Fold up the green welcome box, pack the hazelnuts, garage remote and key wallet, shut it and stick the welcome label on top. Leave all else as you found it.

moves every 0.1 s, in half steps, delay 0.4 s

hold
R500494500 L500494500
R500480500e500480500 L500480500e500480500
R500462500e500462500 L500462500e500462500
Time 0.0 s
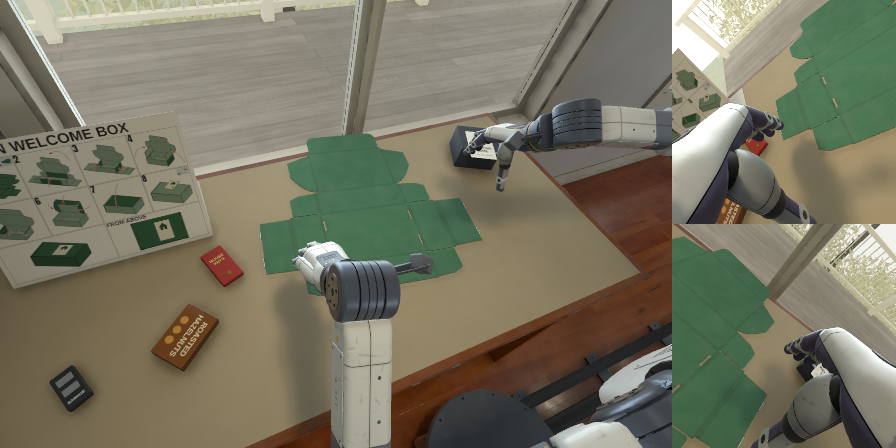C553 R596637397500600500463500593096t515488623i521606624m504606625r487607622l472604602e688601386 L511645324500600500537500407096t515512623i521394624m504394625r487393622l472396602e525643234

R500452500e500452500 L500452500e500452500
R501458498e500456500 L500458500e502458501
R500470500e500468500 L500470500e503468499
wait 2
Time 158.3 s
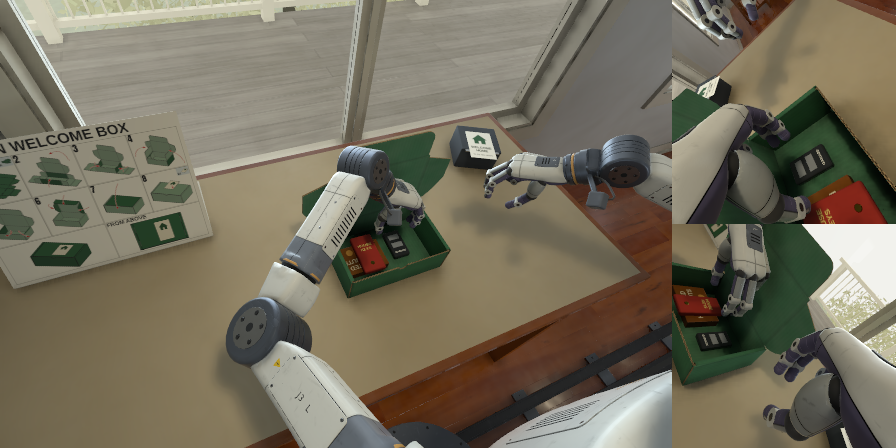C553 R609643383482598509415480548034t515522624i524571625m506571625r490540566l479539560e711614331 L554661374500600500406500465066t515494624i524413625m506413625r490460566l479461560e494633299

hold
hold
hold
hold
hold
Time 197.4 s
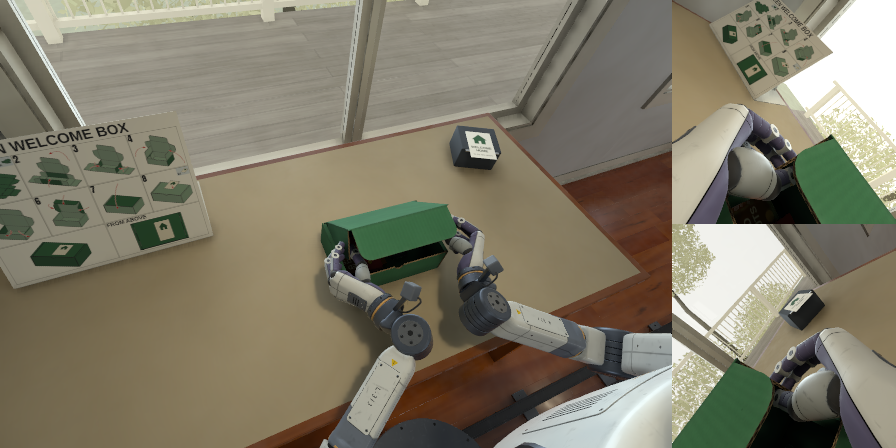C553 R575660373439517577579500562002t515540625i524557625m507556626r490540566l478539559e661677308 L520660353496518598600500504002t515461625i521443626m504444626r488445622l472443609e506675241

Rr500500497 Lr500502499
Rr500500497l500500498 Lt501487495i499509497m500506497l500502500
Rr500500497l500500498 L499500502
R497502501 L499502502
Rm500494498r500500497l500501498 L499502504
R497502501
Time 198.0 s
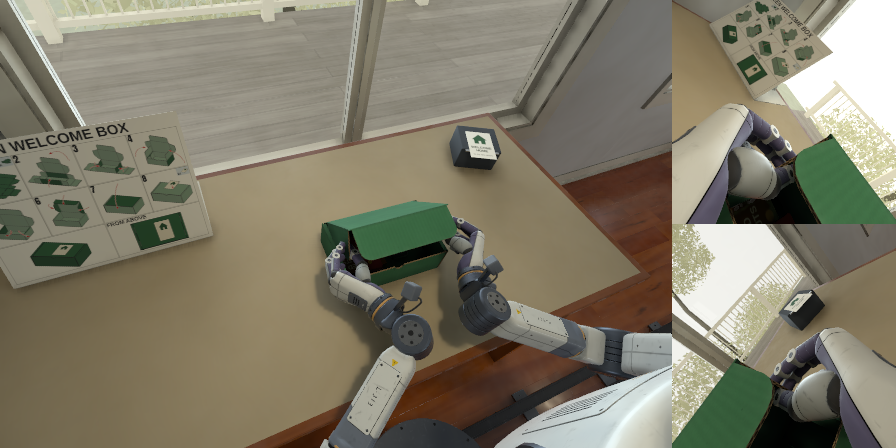C553 R575660374439517578579500562000t515541624i524555626m506555625r490541562l479540556e661677308 L520660353496518598600500504000t516459624i521445626m504445625r487446621l472448609e506675241

R497502503
Ri498490496r500501498l500501498 L500502504
hold
R499502502
R499502504r499501499l500500499 L499502502
L499502504
hold
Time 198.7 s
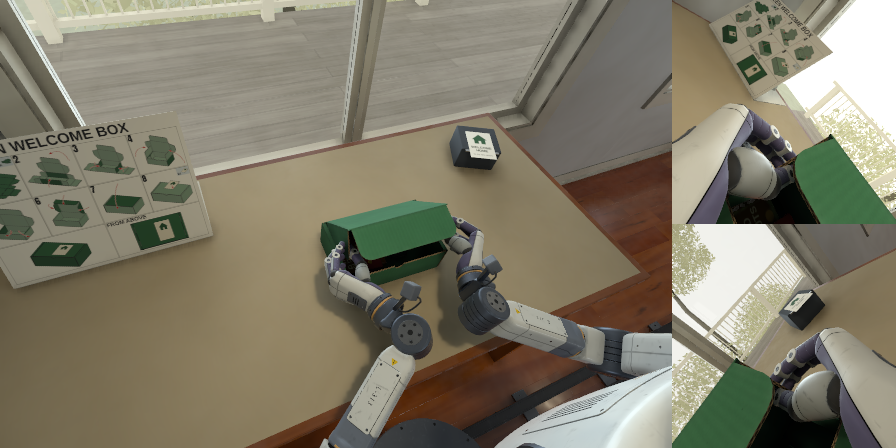C553 R575661374439517578579500562000t515541624i524555626m507555625r490541557l478541552e660677308 L520661354496518598600500504000t516459624i521445626m504445625r487446621l472449609e507675241

R497500501 L500500504500502500500
R492492505497496497500 L503492510498506499500
R486480509493492495500 L504480517494508500500e486492520
R483470515492490493500 L502470522489510500500e481488531
R486464520490490492500 L499464525485512501500
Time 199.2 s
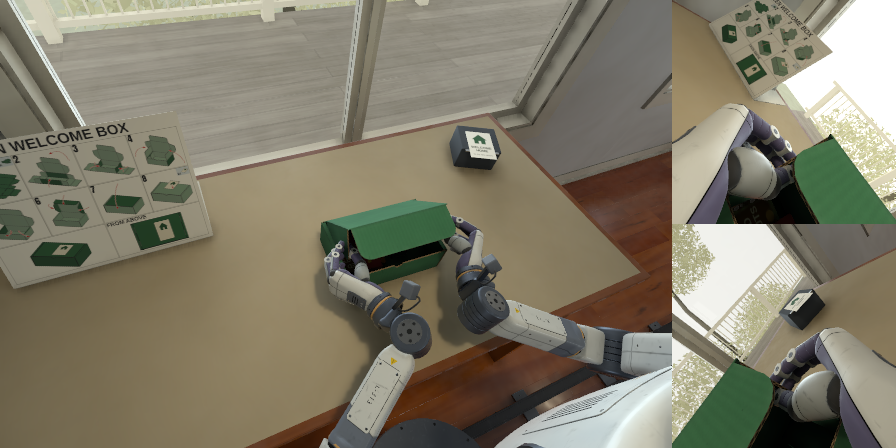C553 R574661374439517578579500562000t515541624i524555626m507555625r490542556l478542551e660677308 L520661354496518598600500504000t516459624i521445626m504445625r487446621l472449609e506675241

R484462524488492491500 L496462526485510501500
R484462526488492491500 L493462529485508501500t499488496i500512496
R486466527490494492500t499514495i498488496m499494497r500501499e479484539 L485468528483514500500
R486472527492492493500e484484537 L477470526480522501500
R487476523494492493500 L469474520482530502500
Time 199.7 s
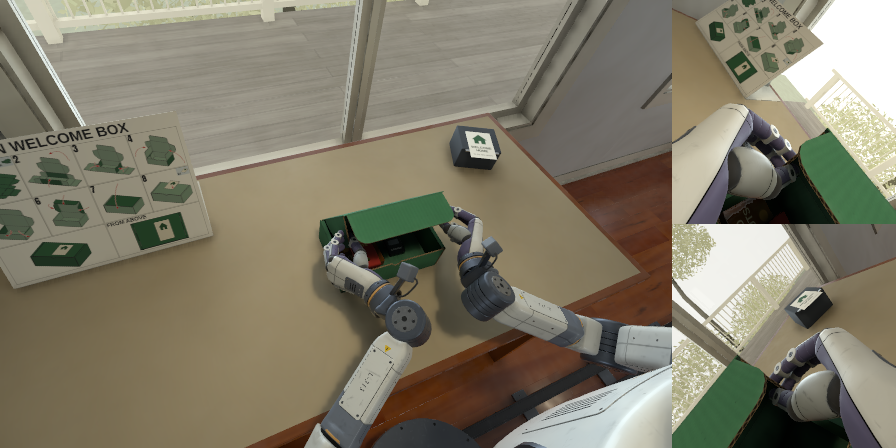C553 R572655378437526573575500566000t517541624i524556626m507555625r490542556l478542551e657675313 L519655359502527596600500498001t517459624i521442626m504444625r488447621l472449609e503673248

R489480517496492494500 L466478517483534504500
R491486512497496497500 L465484514486536503500e420442484
R493490508 L465486512488534504500
R494496504498498499500 L476490508493522502500t498487495
hold
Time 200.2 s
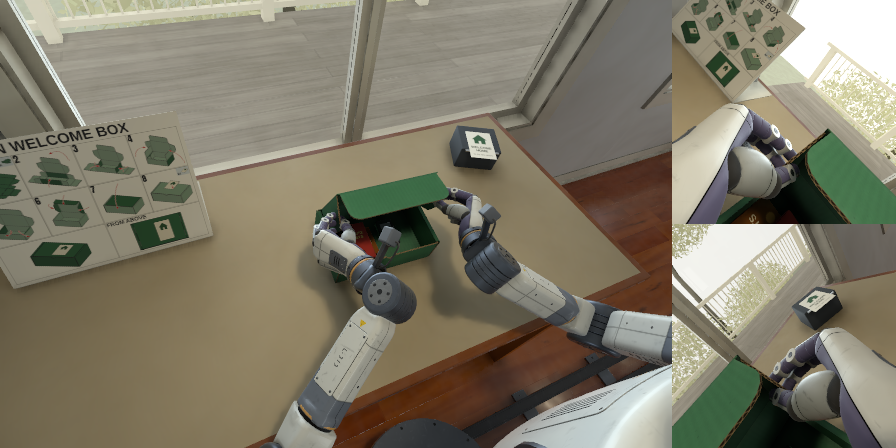C553 R570649384436536568573500569000t516541624i525556626m506555625r490543556l478542551e653672320 L513649364517541589598500481000t517459624i522443626m504444626r488447621l472449609e492665252

hold
R500498500
hold
R494498498i496488495m500496498 L508500501503494499500
R489498496502502501500 L516502502510482497500
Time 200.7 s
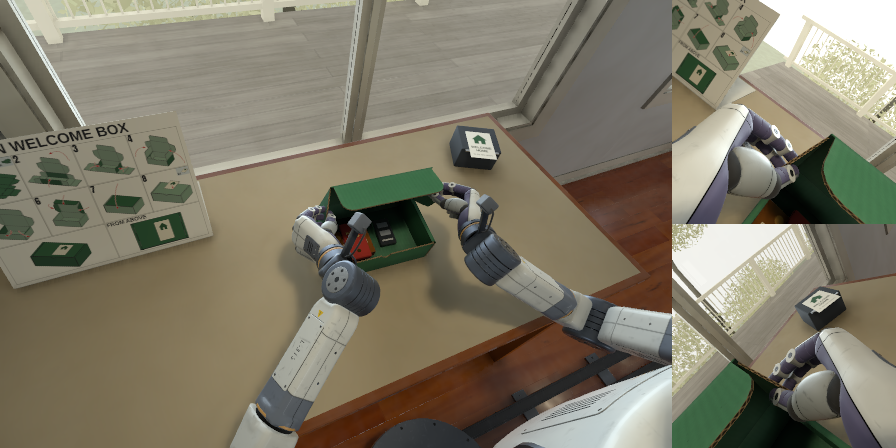C553 R569648385436538567572500569000t516541624i525555626m506555625r490543556l478542551e651672322 L508648366529547583594500466000t516459624i522444626m504445625r488447621l472449609e482658250

R485498494502504501500 L527502502515472495500
R481498493503506503500 L529502503517468496500
R481502493503504503500 L526506504515470495500e563540526
R485510494505502504500 L520512503514478497500
R489518496507500505500 L514518503513488499500t497488495i499513495m500505498
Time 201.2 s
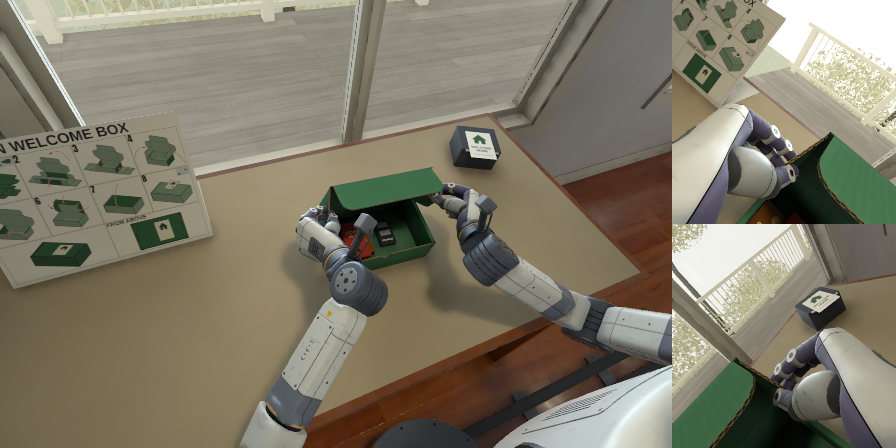C553 R568648385437537568574500568000t515541624i523556626m506555625r490543556l478542551e649672321 L510648366521543588597501477000t516459624i522443626m504445625r488447621l472449609e488663252

R491522496506500507500t500512495 L510522502511496498500
R493524495508500507500e512504492 L508524501511500498500
R496524494508500507500 L508524497513500499500
R499522491508500507500 L508522495513498501500
R500516489506502507500 L508516490511498500500
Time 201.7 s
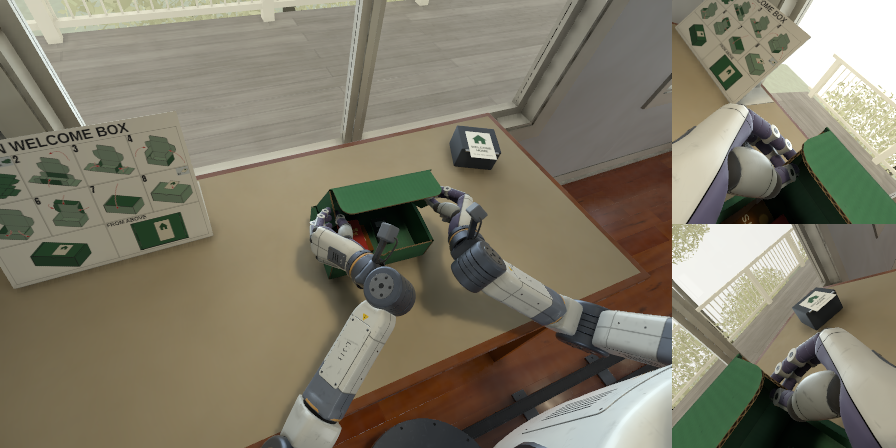C553 R566651385439532572576500564000t516542624i523557627m506556625r490543556l478542551e647673319 L512651367506533594600500494000t517459624i522442627m504445625r488447621l472449609e498669254

R502510490507504505500 L505510491507496498500
R502506494503506503500 L501506492504494500500
R503502499 L500502496503494499500
R502500501500504500500 L499500497502496501500
hold
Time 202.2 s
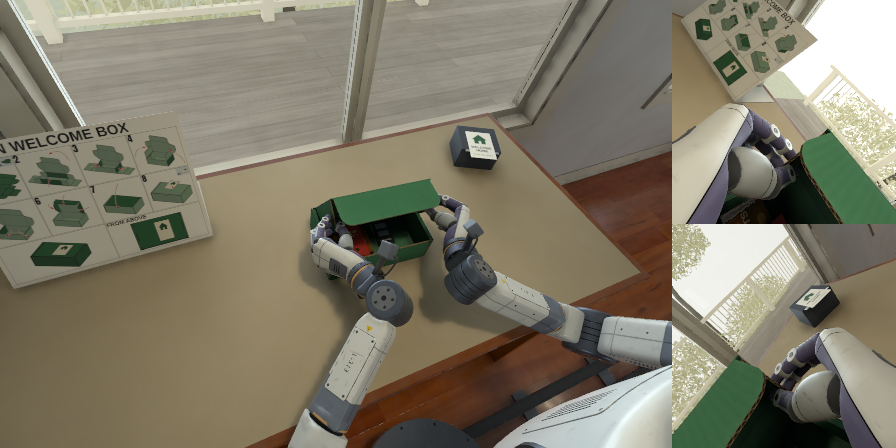C553 R566655383440525576579500562000t515541624i523556626m506555625r490543556l478542551e650675316 L513655365503525597600500497000t516459624i522443626m503445625r488447621l472449609e501672250

hold
Rm500497499
hold
hold
Lt499494498i499506498m500502499
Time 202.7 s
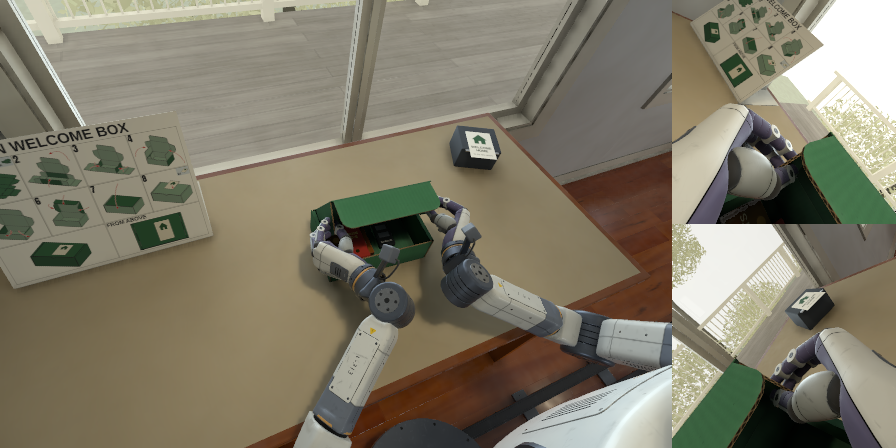C553 R567655383442524578581500559000t515541624i523555626m506555624r490543556l478542551e648675315 L512655365500525597600500500000t516459624i522444626m503445625r488447621l472449609e503673250

Lt500499500i500501500m500501500
Lt500502500i500498500m500498500r500498500l500498500
Lt500504500i500496500m500496500r500495500l500495500
Lt500511500i500490499m500490500r500488500l500485500
Lt499523500i500481499m500479500r500483501l499478501
Lt499532500i499466497m500464497r500470501l501472502
Lt499537500i499464499m501463499r500463501l500468497
Li499476500l500478496
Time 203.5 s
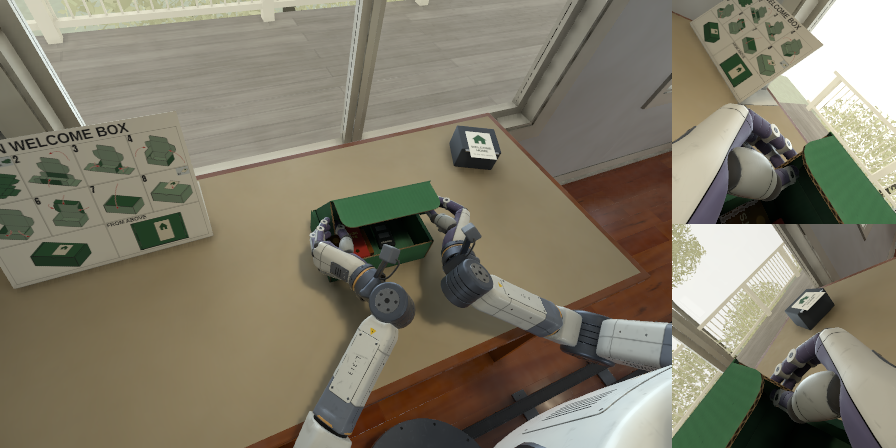C553 R567655383442524578580500559000t515541624i523555626m506555625r490543556l478542551e648675315 L512655365500524597600500500006t516462624i522440626m503442625r488444621l472446609e503673250

Li500491501m501490501r500484499l501487495
Li500499500r500495499l501492497
Ll500493497
L501500498
L501498496
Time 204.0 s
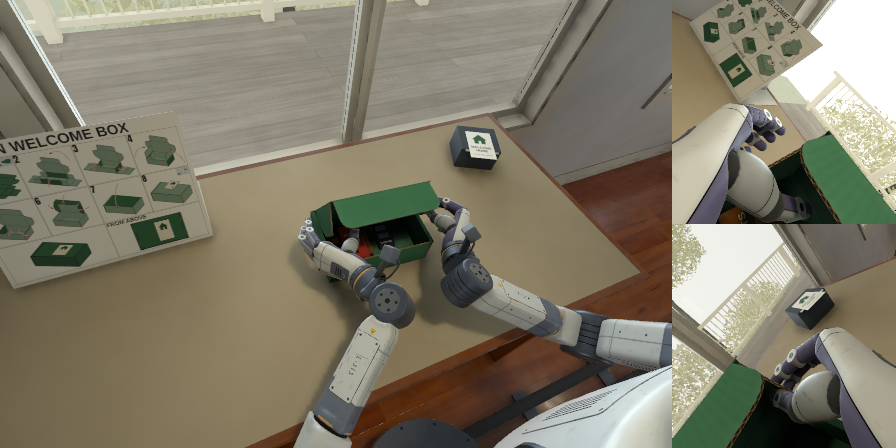C553 R567655383442524578580500559000t515541624i523555626m506555624r490543556l478542551e648675315 L512655365500524597600500500091t515505625i521399625m504399625r487401622l472407608e503673250

L500498496
L500498496
L500500496
hold
L499498487
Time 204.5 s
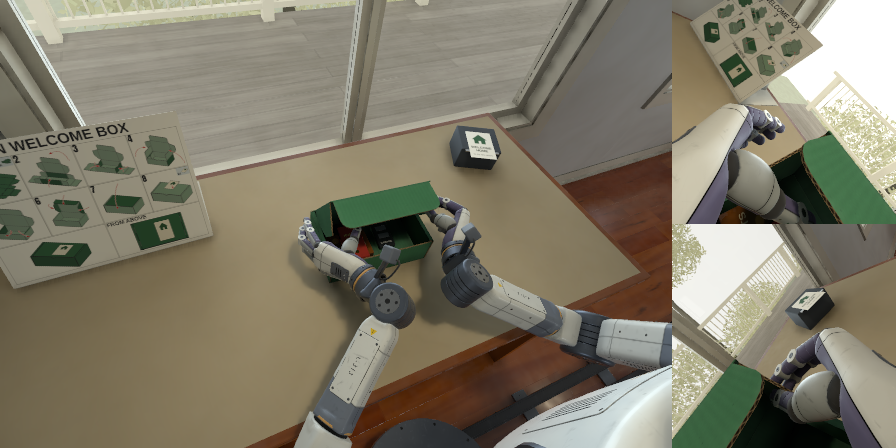C553 R567655383442524578580500559000t515541624i523555626m506555624r490543556l478542551e648675315 L513655364500524597600500500093t515507624i521399625m504399625r487399622l472400605e503673250

L496492466e486496475
L492490450e479492460
L492488443e477490455
L490490447499502504500
L486490452496504511500
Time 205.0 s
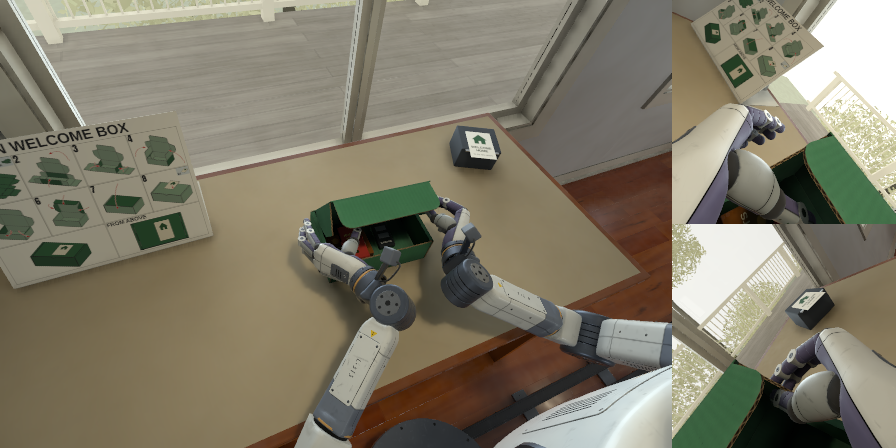C553 R567655383442524578580500559000t515540624i523555626m506555624r490543556l478542551e648675315 L512655362500524597600500500093t515507624i521399625m504399625r487399622l472400605e502673247

L478492462491510524500
L473492470486514535500
L471496476484518543500e427440461
L474496479482520547500
Rt500513496m500498500 L476496480481520549500
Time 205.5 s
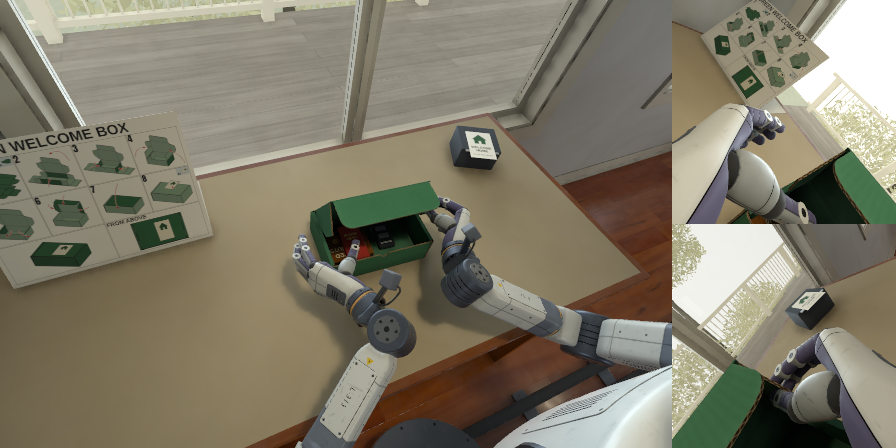C553 R567655383442524578580500559000t515540624i523555626m506555624r490543556l478542551e648675315 L510652349500526596600505498093t515507624i521399625m504399625r487399622l472400605e494668235

L477498481479520548500
L484500481479520548500
L489502483481520549500e453432478
L499502485481520549500
L509502486481520549500
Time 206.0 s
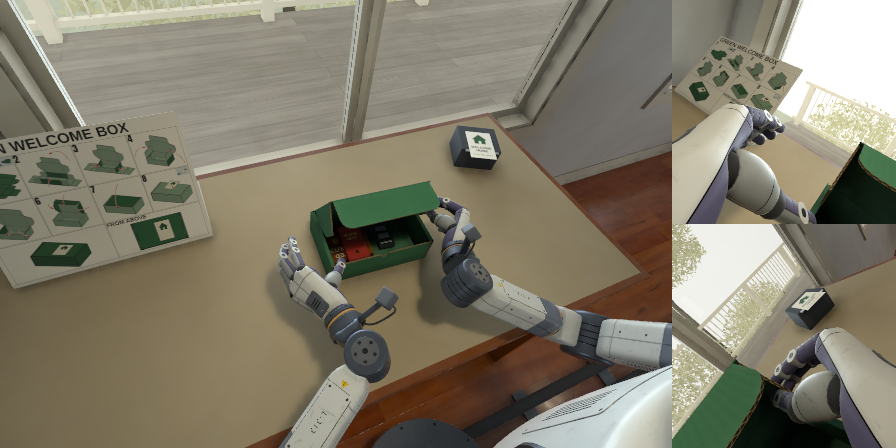C553 R567655383442524578580500559000t515540624i523555626m506555625r490543556l478542551e648675315 L503652344502541591589540480093t515507624i521399625m504399625r487399622l472400605e478653226

L520504488479522548500
L530504490479522548500
L533506491481520549500
L537510493481520549500
L538510495482522547500
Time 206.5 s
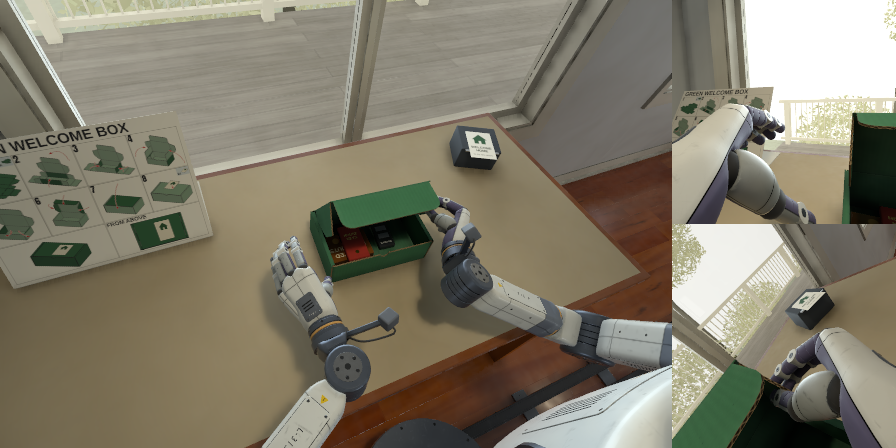C553 R567655383442524578581500559000t515540625i523555626m506555625r490543556l478542551e648675315 L503653339497556583561566457093t515507624i521399625m504399625r487399622l472400605e469640222

L540512496482522547500
L540512501484522547500e493494523
L543512506486524548500
L544510508486526548500
L544514508486526548500
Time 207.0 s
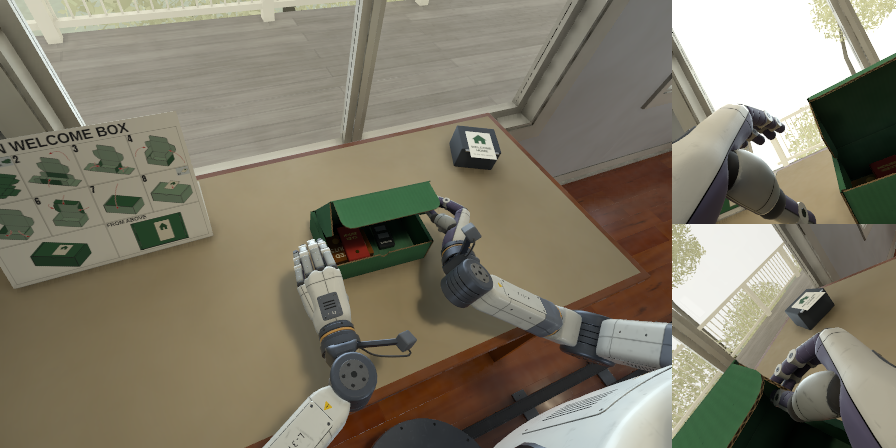C553 R567655383442524578581500559000t515540625i523555626m506555625r490543556l478542551e648675315 L511655337486566574522575438093t515507624i521399625m504399625r487399622l472400605e467637224

L543514510486526548500
L543516512486526548500
L541516516487526546500
L539518521486526548500
L537516527486526548500
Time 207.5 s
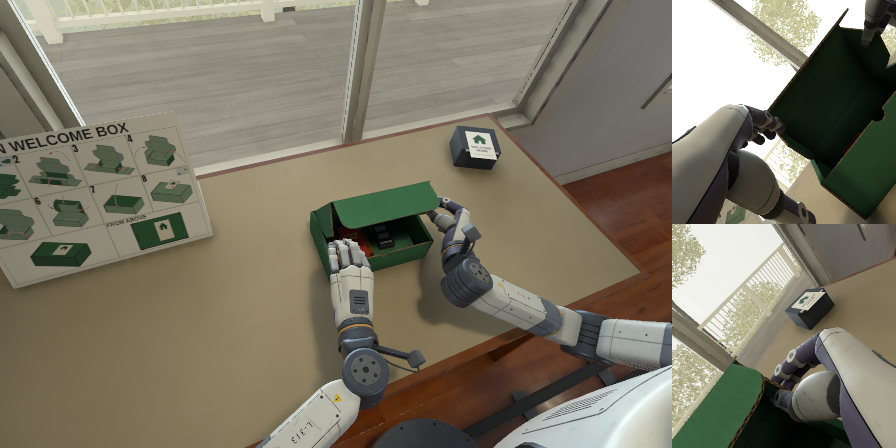C553 R567655383442524578581500559000t515541625i523555626m506555625r490543556l478542551e648675315 L521658338473566570478566428093t515507624i521399625m504399625r487399622l472400605e467638232

L536516533486526548500e502494574
L534514534487526546500
L529516535487524544500
Rt501513495 L525514529488520536500
L517510522492514527500
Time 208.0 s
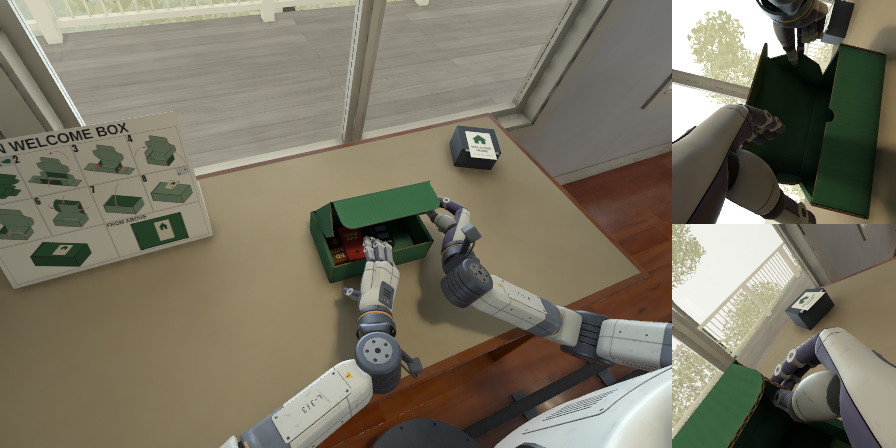C553 R567655383442524578581500559000t515541625i523555626m506555625r490543556l478542551e648675315 L530662344462561569440540431093t515507624i521399625m504399625r487399622l472400605e467639245

L508504512496508516500
L503502503498504506500
hold
hold
L500500500500500500500
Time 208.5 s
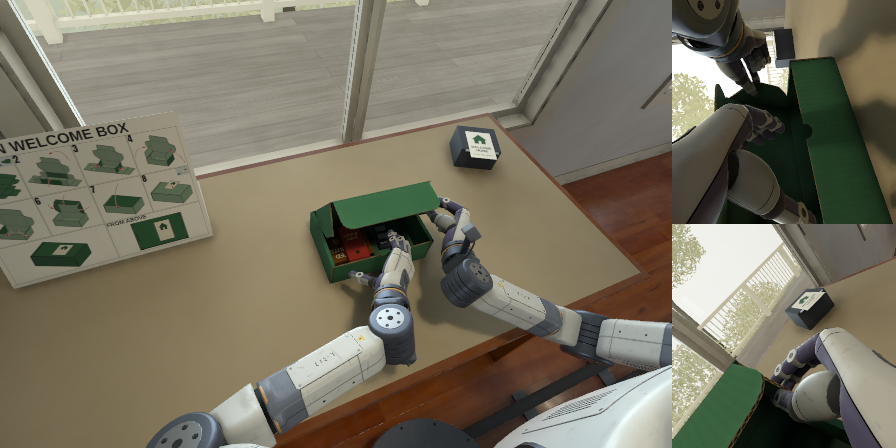C553 R567655383442524578581500559000t515541624i523555626m506555625r490543556l478542551e648675315 L536665351455554571421512440093t515507624i521399625m504399625r487399622l472400605e469637259

L499500504
L494502521499500502500
L489502541500498504500
L484506552498498506500
L483510551499498504500
L483514551497500501500e505492526
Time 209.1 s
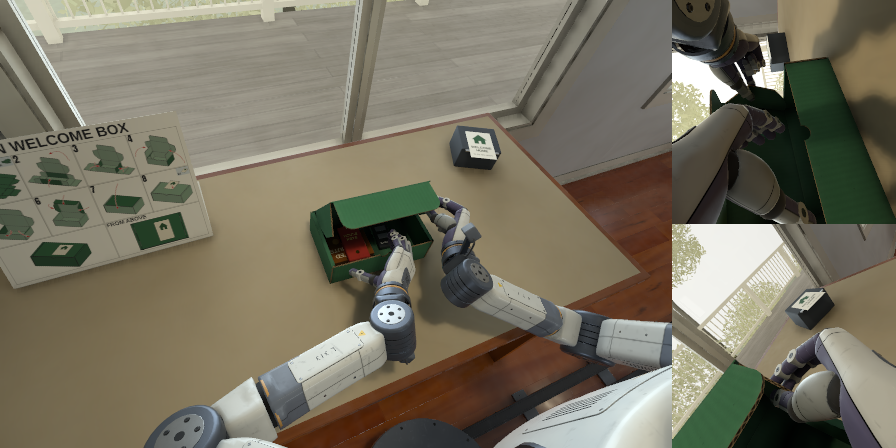C553 R567655383442524578580500559000t515541624i523555626m506555625r490543556l478542551e648675315 L536665352455554571420510441093t515507624i521399625m504399625r487399622l472400605e469637259

L483518549496500499500e505492526
L484522547495500496500e504492523
L483526545493500491500
L484530541489502485500
L486532535486502480500
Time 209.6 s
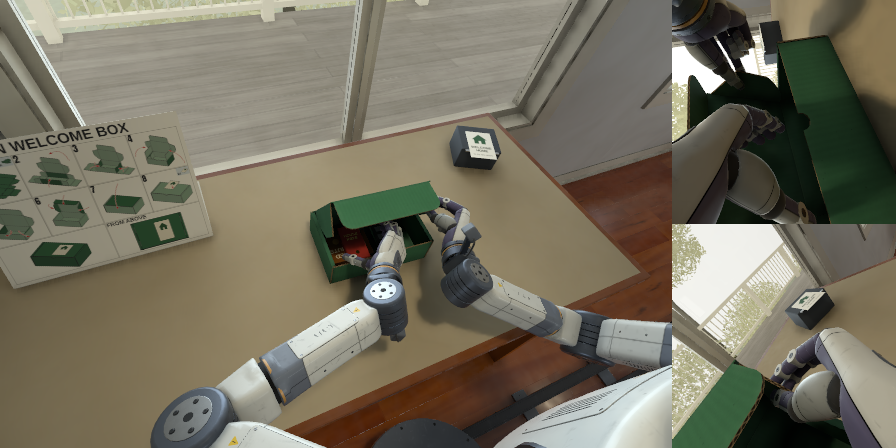C553 R567655383442524578581500559000t515541624i523555626m506555625r490543556l478542551e648675315 L532668364453554570420507440093t515507624i521399625m504399625r487399622l472400605e471635266

L487534529485504477500
L487534523483504476500
L489528517484504479500
L494524510487502482500
L498520506490502488500
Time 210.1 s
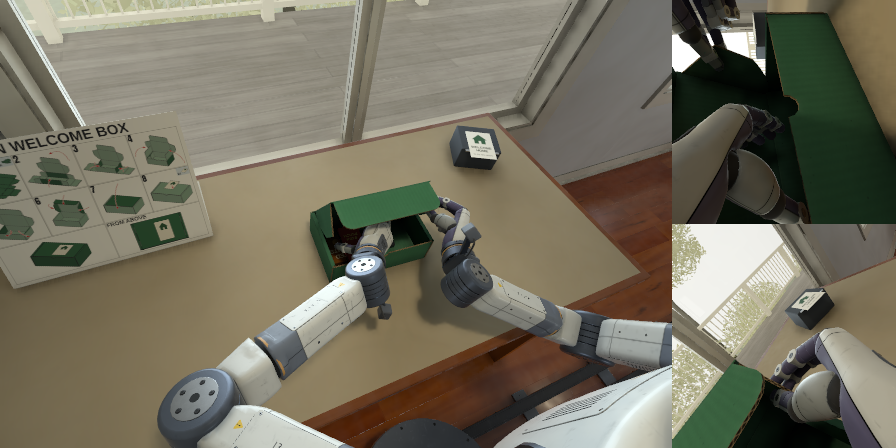C553 R567655383442524578581500559000t515541624i523555626m506555625r490543556l478542551e648675315 L528675374460565565421511440093t515507624i521399625m504399625r487399622l472400605e471634270

L499518502
Rt502513496 L504512501496500499500
L509508504498500499500t503500500
L512506507
L515504506t506498501
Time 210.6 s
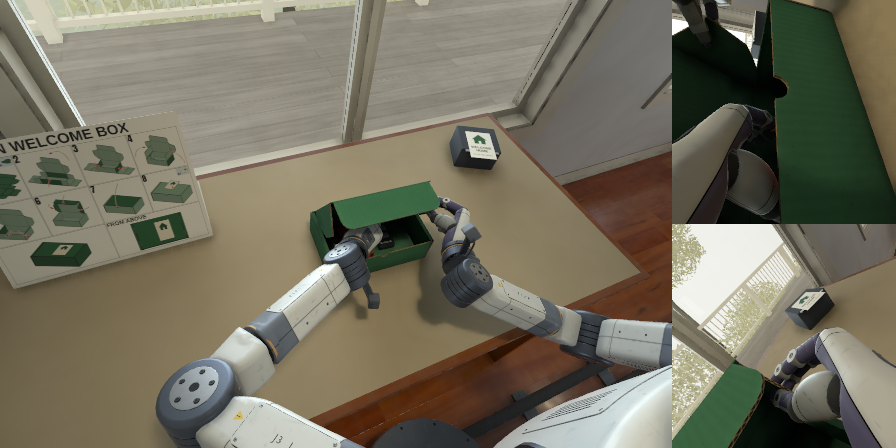C553 R567655383442524578581500559000t515541624i523555626m506555625r490543556l478542551e648675315 L527682377472577558421516441094t513508624i521399625m504399625r487399622l472400605e471630273

L516504504t507495502
L514504503t508494502
L510504502t509494502
Lt510494502
Lt510493503
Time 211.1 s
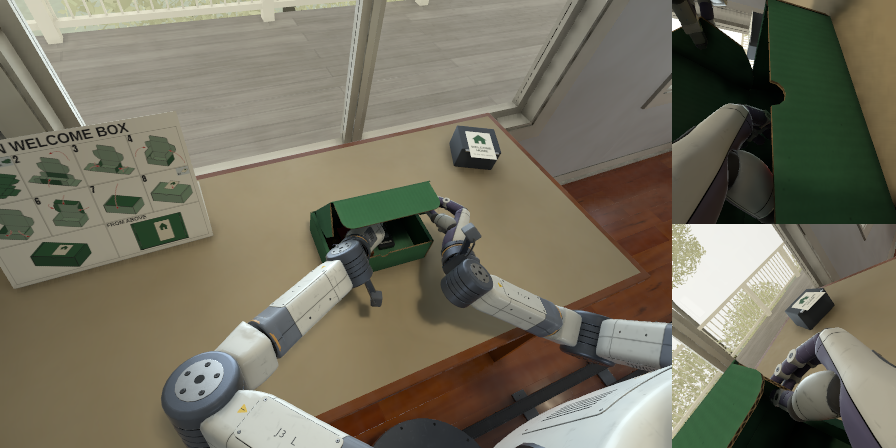C553 R567655383442524578581500559000t515541625i523555626m506555625r490543556l478542551e648675315 L529683378472577557421515440096t510511623i521399625m504399625r487399622l472400605e472631275

Lt511493503
Lt511493503
L502506501t511493502
L502508501499500497500t511493502
L500512500498500495500t511493502
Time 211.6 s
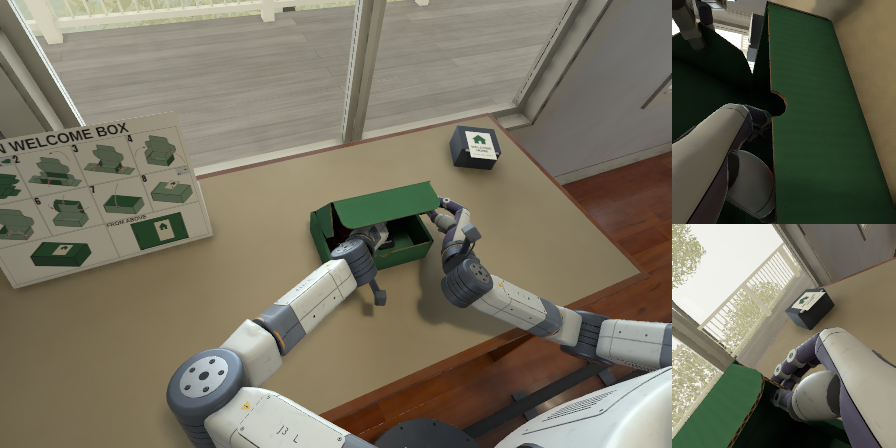C553 R567655383442524578581500559000t515541625i523555626m506555625r490543556l478542551e648675315 L531682378472577557421515440096t512509624i521399625m504399625r487399622l472400605e473631276

L500514500496500494500t511493502
R500500500 L497518501497502492500t512492502
L497522501495502492500
L499524502t513492502
L502524505t515491502
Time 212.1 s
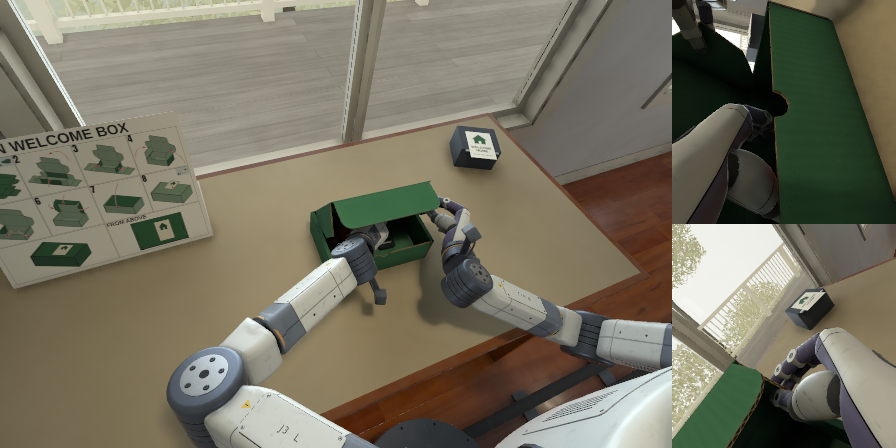C553 R567655383442524578581500559000t515541625i523555626m506555625r490543556l478542551e648675315 L531682378472578556421514440095t513509624i521399625m504399625r487399622l472400605e473630276

L507524505
L509522505500500494500t517489503
L513520505t518487503
L515520506t519485504
R499500502 L518518505t520482504
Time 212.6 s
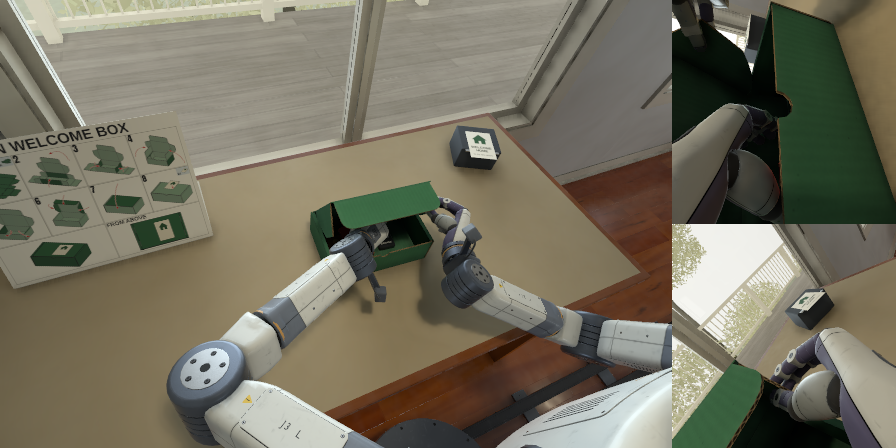C553 R567655383442524578581500559000t515540625i523555626m506555625r490543556l478542551e648675315 L532683379473580553421513440096t511511623i521399625m504399625r487399622l472400605e473629278

L518518503t521480505
L516518502t522478505
Lt522477504
Lt523477504
Lt523477504
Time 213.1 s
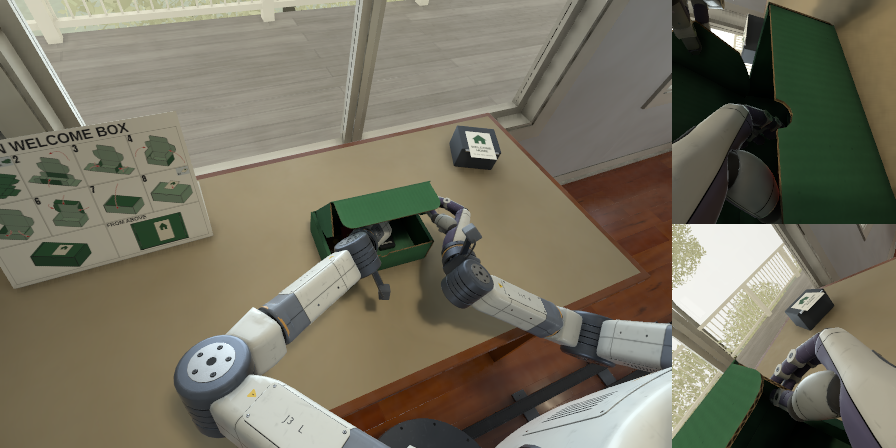C553 R567655383442524578581500559000t515541625i523555626m506555625r490543556l478542551e648675315 L534683380473580553421513440096t510514622i521399625m504399625r487399622l472400605e475630280

Lt524478503
Lt524477503
L504518501
L502516501t525477502
L501510498503500493500t525477502
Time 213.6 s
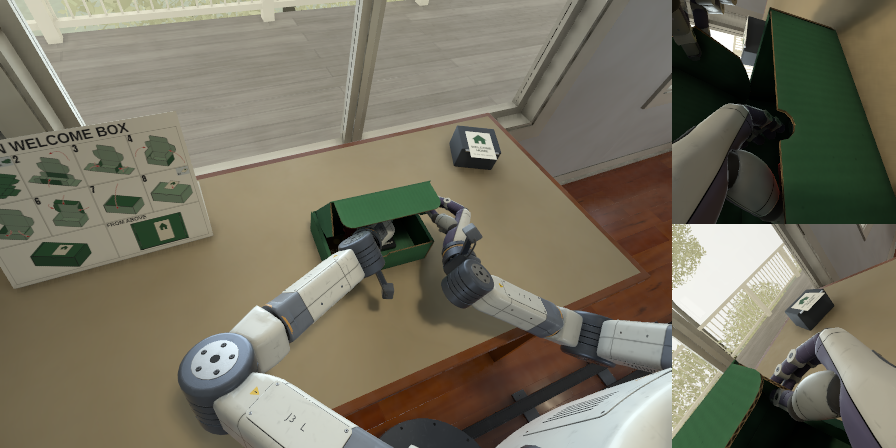C553 R567655383442524578581500559000t515541625i523555626m506555625r490543556l478542551e648675315 L535683380472580553421512440096t512510623i521399625m504399625r487399622l472400605e475630281

L498506495505500493500t524478502
L494500493507500494500
L488496491510500497500t520485500
L479498488509498499500t516490500
L474502484507498498500t511496499
Ri499490496 L469508486t508503499
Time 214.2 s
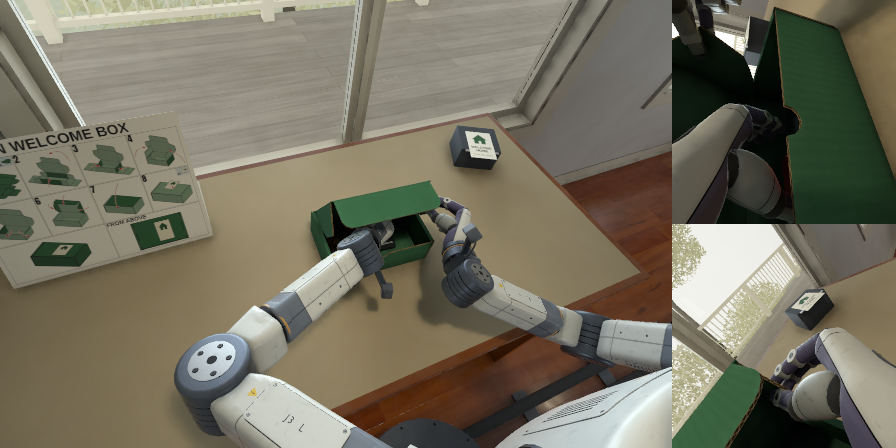C553 R567655383442524578581500559000t515541625i523555626m506555625r490543556l478542551e648675315 L534681379473579554421513441085t521499626i521399625m504399625r487399622l472400605e474629279

L470514489500500496500t505511498
L477522493495500496500t502517498
L485532499491500495500t499521497
L493538502491500495500t498524497e503498508
L494542504t498525495e505502508
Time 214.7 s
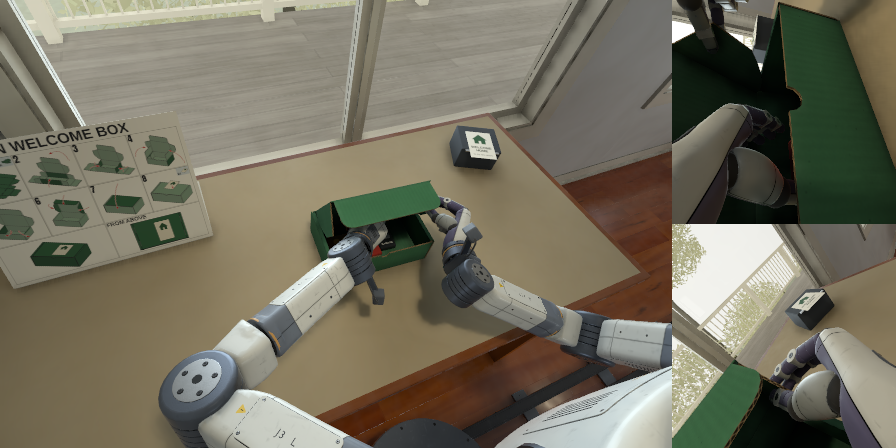C553 R567655383442524578580500559000t515541625i524555626m506555625r490543556l478542551e648675315 L529679377473577558421516441072t530486627i521399625m504399625r487399622l472400605e471629274

L494540504497500497500t498524495e507508505
L497534503t502519494e506514500
L499526504t507515496e505516498
L503522503t511509497
L504518501t514505499
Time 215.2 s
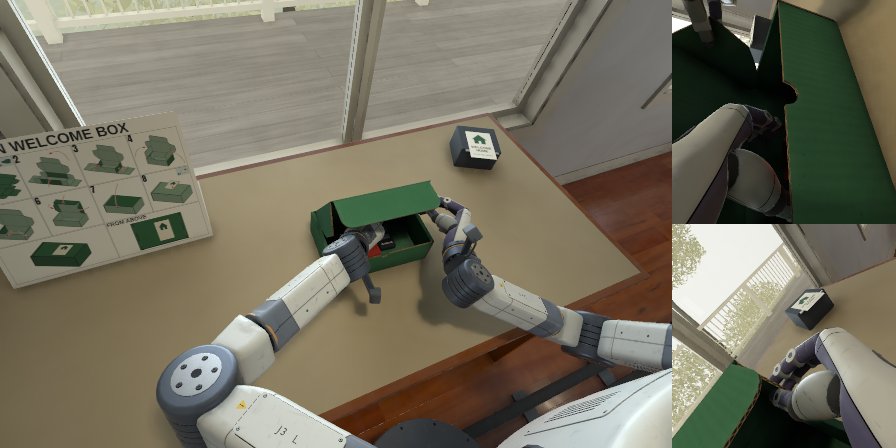C553 R567655383442524578581500559000t515540625i524554626m506555625r490543556l478542551e648675315 L529682377475580554421515441091t512505624i521399625m504399625r487399622l472400605e471627276

L506516502t516501501
L508514501t515497502
L511514500t517494503
L513512501t520490504
L515512501t521488505
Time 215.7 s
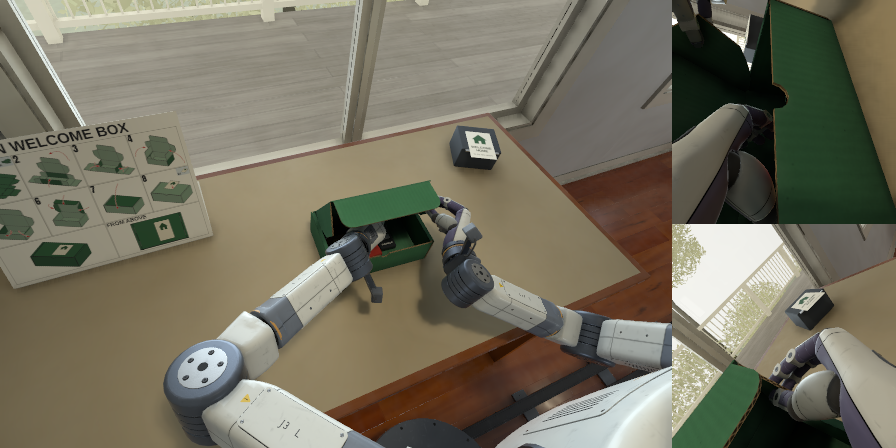C553 R567655383442524578581500559000t516540625i524554626m506555625r490543556l478542551e648675315 L530684379475580554420514441096t507518620i521399625m504399625r487399622l472400605e472628278

L516514502t522486505
L516514502t523483506
L516514502t522481506
L514514503t522479506
L508510501t521478506
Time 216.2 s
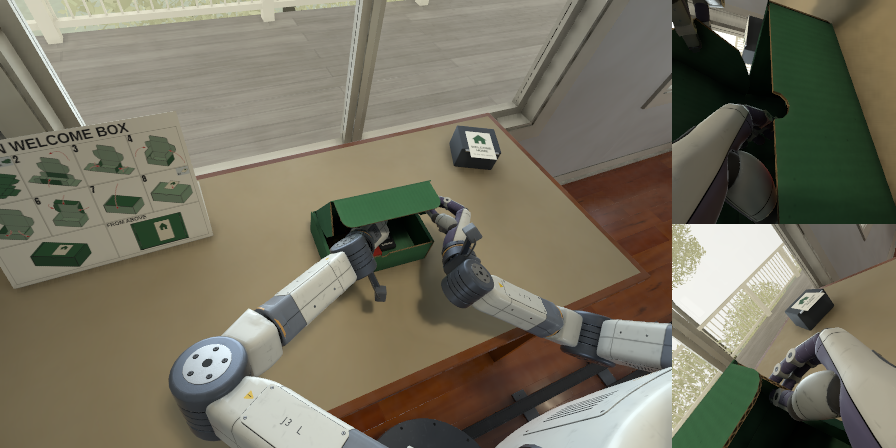C553 R567655383442524578581500559000t516541625i524555626m506555625r490543556l478542551e648675315 L533684379474580554420513441096t510519620i521399625m504399625r487399622l472400605e474629279

L501502498504498495500t521476506
L494496493509498499500t521476505
L494492489513498505500t519479504
L491486484517496511500t514484502
L495480479523496518500t510491501
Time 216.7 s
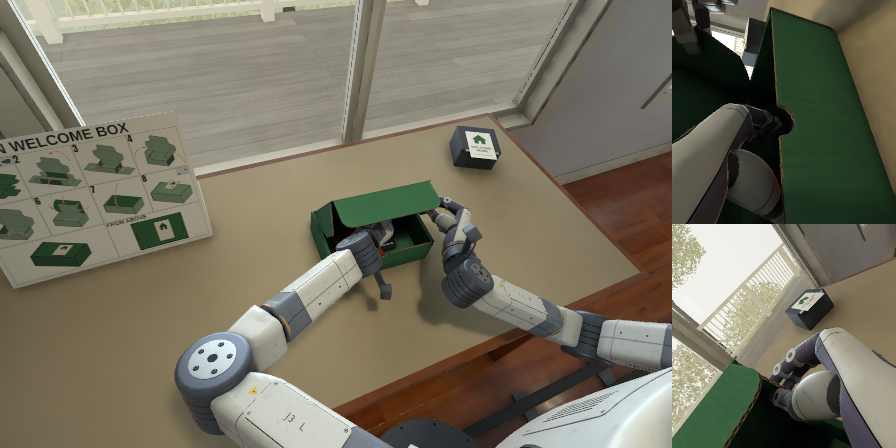C553 R567655383442524578581500559000t516541625i525555626m506555625r490543556l478542551e649675315 L534682380473580553420513441096t515511623i521399625m504399625r487399622l472400605e474629280

L498470471526496523500t507498499
L504462467522496526500t493510499
L511458461519496522500t488515498
L513462454514496518500t485514498
L516468448510498512500t489508498
